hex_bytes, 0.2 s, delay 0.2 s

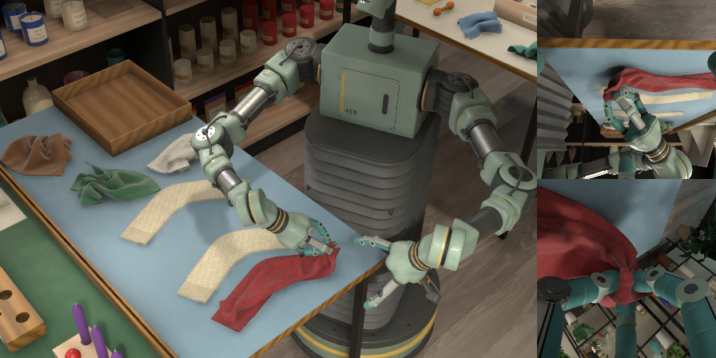R 117 1254 1203, 74 66 8, 66 -75 7, 6, tips 0 -13 144, 9 5 144, -9 4 143. L 224 1168 1045, -42 79 45, -37 30 -88, 142, tips 0 82 147, 71 -41 146, -71 -41 147. Base. Camera 1315, -1 65 76, 100 2 0

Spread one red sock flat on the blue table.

8027CF7DE7767F37F0FFF800800800800800800800800800800800800800800800000800800800800800800800800800800800800
